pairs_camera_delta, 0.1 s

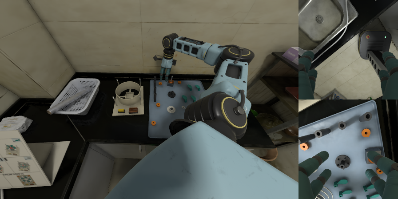R 111 -167 705, -1 63 77, 33 -73 60, 64, tips 19 -41 131, 19 40 131, -19 40 131, -19 -40 131. L -396 360 55, 0 62 78, 67 -58 46, 112, tips 19 66 131, 19 -66 131, -19 -66 131, -19 66 131. Base. Head -48 51. Camera 598, 0 -62 -78

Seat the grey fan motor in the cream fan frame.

R: position x=+49 y=-31 z=+42 rotation rx=+1.0 ry=-2.6 rz=-4.0 thumb thumb_x=+0 thumb_y=-1 thumb_z=+0 index index_x=+0 index_y=+0 index_z=+0 middle middle_x=+0 middle_y=-1 middle_z=+0 ring ring_x=+0 ring_y=+0 ring_z=+0 | L: position x=+0 y=+0 z=+0 | base forward=+0 left=+0 turn_left=+0.0
